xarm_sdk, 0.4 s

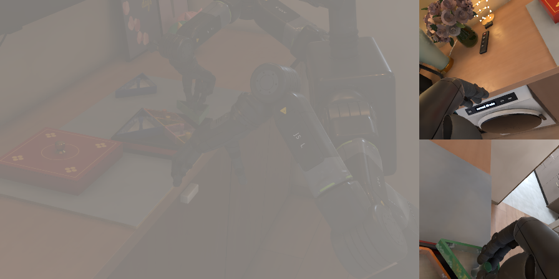R 407 -323 108, 0 -4 -100, -57 -82 3, 5, tips 15 36 124, 24 55 125, 6 56 125, -10 43 56, -22 42 51. L 325 377 241, 0 0 -100, -100 0 0, 96, tips 15 12 123, 21 -106 124, 4 -106 125, -13 -107 122, -28 -104 102. Base. Camera 281 1496 837, 4 -91 -42, -100 -6 4
right.set_servo_cartesian([407.0, -322.8, 108.1, 178.1, -1.4, -34.7])
right.set_gripper_position(43)
right.move_thumb(15.2, 35.8, 123.5)
right.move_index(23.8, 55.3, 125.3)
right.move_middle(5.8, 56.0, 125.0)
right.move_ring(-10.5, 42.5, 55.5)
right.move_little(-22.1, 42.2, 50.8)
left.set_servo_cartesian([324.9, 377.2, 241.4, 179.9, -0.1, -90.0])
left.set_gripper_position(850)
left.move_thumb(15.0, 12.0, 123.1)
left.move_index(21.1, -105.7, 124.2)
left.move_middle(4.0, -106.2, 125.3)
left.move_ring(-12.6, -106.9, 121.5)
left.move_little(-28.2, -104.4, 102.2)
base.move(0.0, 0.0, 0.0)

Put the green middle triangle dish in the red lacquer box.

right.set_servo_cartesian([405.4, -322.4, 103.6, 178.5, -1.2, -35.7])
right.set_gripper_position(0)
right.move_thumb(15.2, 45.8, 120.5)
right.move_index(22.9, 49.3, 123.0)
right.move_middle(5.5, 50.2, 122.1)
right.move_ring(-10.7, 42.8, 55.2)
right.move_little(-21.7, 42.2, 50.8)
left.set_servo_cartesian([325.3, 377.0, 241.7, 179.9, 0.0, -90.0])
base.move(0.0, -0.3, 0.0)
